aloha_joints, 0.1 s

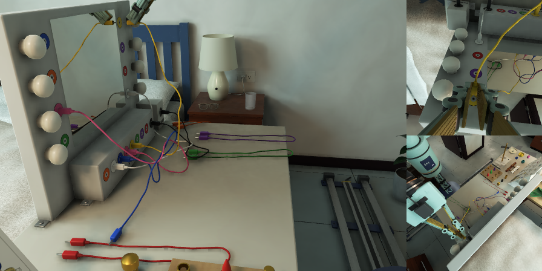R joints 12 39 108 -41 -10 34, 972 -154 402, 65 -2 -76, 4 100 0, 12. Torso joints 327. Camera 585 869 479, 17 -90 -41, -98 -17 -2
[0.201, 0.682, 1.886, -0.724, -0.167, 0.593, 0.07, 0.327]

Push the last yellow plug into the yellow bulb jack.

[0.201, 0.682, 1.886, -0.732, -0.165, 0.601, 0.00, 0.327]
